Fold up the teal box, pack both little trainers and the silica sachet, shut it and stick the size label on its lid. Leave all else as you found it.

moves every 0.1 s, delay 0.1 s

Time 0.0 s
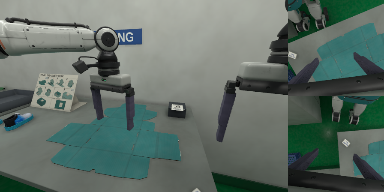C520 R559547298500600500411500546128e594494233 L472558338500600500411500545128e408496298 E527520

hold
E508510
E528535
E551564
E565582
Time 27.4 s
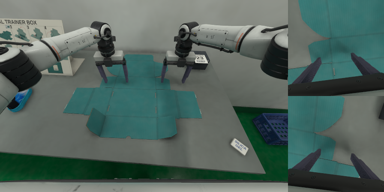C551 R539616369496600499600504501110e574532303 L459616368504600499600496501110e422543302 E500552

L501507500
R500502500
hold
hold
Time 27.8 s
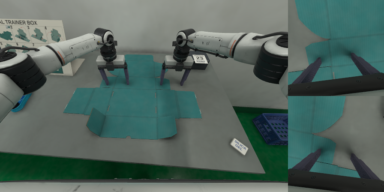C551 R538621369497600501600503501110e573535304 L459620369503600501600497501110e423544302 E500552

R493490501 L492492502500501499500
R483481501500501500500 L483483505
R471483501500502500500 L471484508500502499500
R465494502500503500500 L465494509500503500500
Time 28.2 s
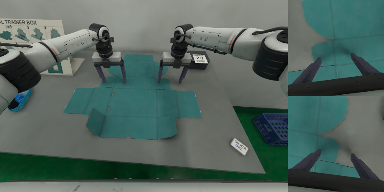C551 R533616369497600501600503499110e571533304 L454616370503600501600497499110e421543302 E500552

R474507502 L475506508500502500500
R488515501500501500500 L490514504
R498515500 L499515501
R500511500 L500511500
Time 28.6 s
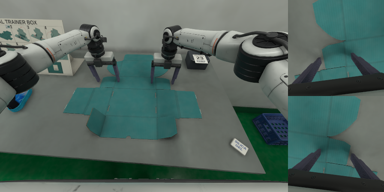C551 R524619370497600500600503497110e562535305 L445619373504600500600496497110e419543301 E500552

L500506500
R500502500 L500502500
hold
hold
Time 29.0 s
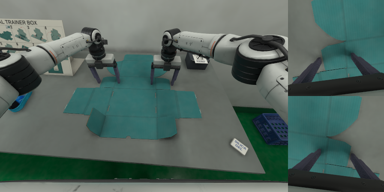C551 R524621370497600501600503497110e561537305 L445621373503600501600497497110e420545301 E500552

R497501501 L503501500
R495501501 L505501500
R492501501 L508501500
R493501500 L508500500
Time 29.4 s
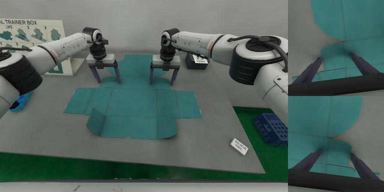C551 R523621370497600501600503497111e559537305 L447621373503600501600498497110e421545302 E500552

R495499500 L505499500
R495496500 L505496500
R495493500 L505493500
R495491500 L505491500
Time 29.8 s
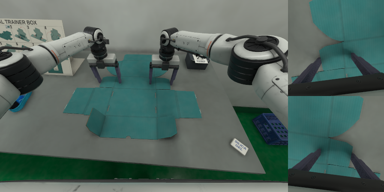C551 R523620370498600500600502497111e559537305 L447620372502600500600498497111e421544302 E500552

R494489500 L506489500
R493486500 L507486500
R491483500 L509483500
R489482500 L511482500
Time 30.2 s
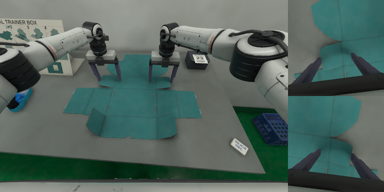C551 R522615370498600501600502496111e559534305 L448615373502600500600498497111e421542302 E500552

R487483500 L514483500
R485484500500500502493 L515484500500501498493
R485485500 L516485499
R485488500500500503473 L515487500500501498473
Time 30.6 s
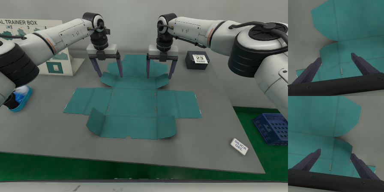C551 R518607370498600501600502496111e556531305 L452607373502600500600498497111e422539303 E500552

R483492500500499506500 L517492500500501494500
R483497501500499508460 L521500499499501491460
R487509500499499504460 L512510500499501496460
R496523500499499498460 L503524500499501502460
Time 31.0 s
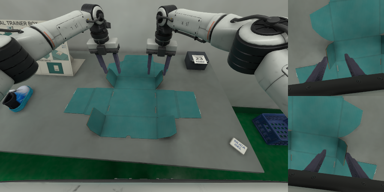C551 R514601372494600502600506496062e554529306 L455601374506600502600494497053e423536304 E500552

R500536500498499496460 L496537501498500504468
R505530502499500497500 L492526503500499503500
R504511499 L497509499501500501500
R502503500501500500500 L499503499
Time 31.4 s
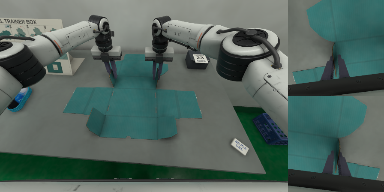C551 R515611370500600500600500497014e550534305 L454611372500600500600500497014e425539303 E500552

hold
R500500500500500500486 L500500500500500500486
hold
hold
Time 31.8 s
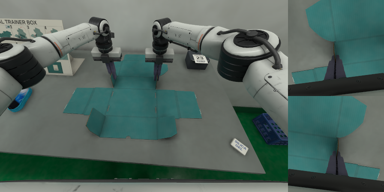C551 R515612370500600500600500497002e551534305 L454612372500600500600500496002e425540303 E500552

hold
hold
hold
L498500501
R500500500
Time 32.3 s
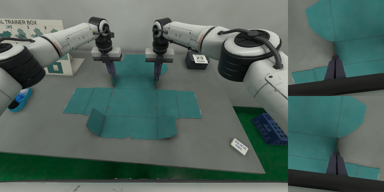C551 R515612370499600500600501497002e551534305 L454612372501600500600499496002e425540303 E500552

hold
L499500500
hold
R503500499 L501500500
R510500499 L508500498500499501500
